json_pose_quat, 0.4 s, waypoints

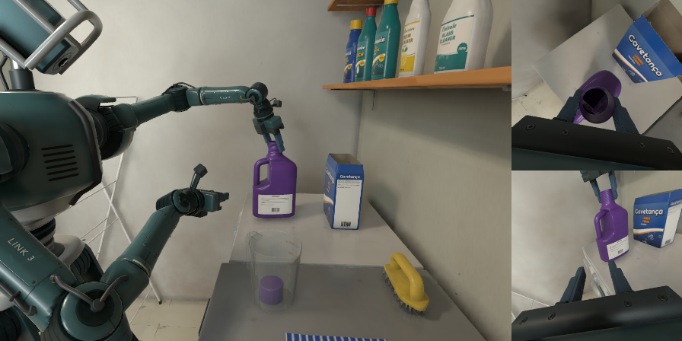R 379 227 174, 32 92 -20, 94 -33 0, 42. L 550 476 274, 32 26 -91, 63 -78 0, 52. Camera 539 -595 474, -6 96 -26, 100 6 0
{"right": {"position": [0.379, 0.227, 0.174], "rotation": [0.366, -0.632, -0.448, -0.516], "gripper": 0.042}, "left": {"position": [0.550, 0.476, 0.274], "rotation": [0.072, -0.921, -0.327, -0.200], "gripper": 0.052}}

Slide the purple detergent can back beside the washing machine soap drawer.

{"right": {"position": [0.378, 0.226, 0.175], "rotation": [0.366, -0.631, -0.448, -0.517]}, "left": {"position": [0.558, 0.565, 0.280], "rotation": [0.069, -0.926, -0.310, -0.206], "gripper": 0.042}}
